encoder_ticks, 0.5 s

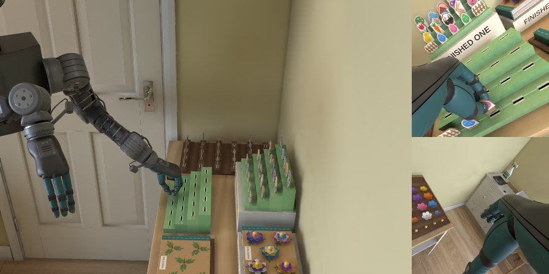R joints 99 6 -76 74 -120 91 -116, 611 69 463, 0 0 -100, 100 0 0, 96, tips 15 -12 123, 21 106 124, 4 106 125, -13 107 122. L joints -44 13 24 134 -11 -70 59, 265 495 72, 5 10 -99, -48 -87 -11, 0, tips 15 -40 124, 24 -54 125, 7 -53 125, -10 -42 56. Torso joints 506. Base. Camera 1518 -62 1151, -74 41 -53, 48 88 1
3172,2113,1179,2886,685,3087,730,96,15,-12,123,21,106,124,4,106,125,-13,107,122,1552,2197,2317,3572,1920,1249,2722,0,15,-40,124,24,-54,125,7,-53,125,-10,-42,56,506,0,0,2048

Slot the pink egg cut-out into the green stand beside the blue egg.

3172,2114,1179,2887,685,3087,730,96,15,-12,123,21,106,124,4,106,125,-13,107,122,1545,2208,2311,3562,1920,1264,2735,0,16,-49,121,23,-50,123,6,-47,123,-10,-42,56,507,0,0,2048
